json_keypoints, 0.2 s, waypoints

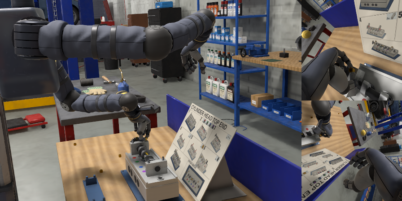R 640 -51 1234, 37 12 -92, -38 92 -4, 44, tips 15 17 124, 21 76 126, 4 76 125, -12 77 122, -27 78 110. L 471 116 927, 0 0 -100, -64 -77 0, 5, tips 17 -31 107, 18 -59 108, 6 -43 74, -10 -40 66, -22 -39 59. Base. Camera 53 -1274 1452, 30 92 -23, 95 -32 -5
{"right": {"points": [595.6, -65.2, 1344.5, 652.8, -80.9, 1235.3, 628.2, -21.5, 1232.8], "thumb": [14.7, 16.8, 124.0], "index": [21.1, 76.4, 125.7], "middle": [3.6, 75.9, 124.9], "ring": [-12.2, 76.9, 121.9], "little": [-27.1, 78.5, 109.6]}, "left": {"points": [471.0, 116.7, 1047.4, 463.3, 106.4, 927.4, 479.6, 126.1, 927.4], "thumb": [17.4, -30.6, 106.6], "index": [18.2, -58.8, 107.8], "middle": [6.5, -43.4, 74.0], "ring": [-10.1, -40.0, 65.6], "little": [-21.6, -39.3, 59.4]}, "base": [0.0, 0.0, 0.000]}

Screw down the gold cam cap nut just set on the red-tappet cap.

{"right": {"points": [595.0, -64.3, 1344.7, 652.2, -80.1, 1235.6, 627.7, -20.8, 1233.1], "thumb": [14.6, 16.3, 124.0], "index": [21.1, 77.2, 125.7], "middle": [3.6, 76.6, 125.3], "ring": [-12.2, 76.2, 121.9], "little": [-27.1, 78.6, 109.6]}, "left": {"points": [472.0, 117.1, 1047.4, 462.5, 109.9, 927.4, 481.4, 124.2, 927.4], "thumb": [17.4, -30.4, 106.5], "index": [19.1, -54.5, 107.8], "middle": [6.4, -43.6, 73.8], "ring": [-10.1, -40.0, 65.7], "little": [-21.4, -39.2, 59.6]}, "base": [0.0, 0.1, 0.000]}
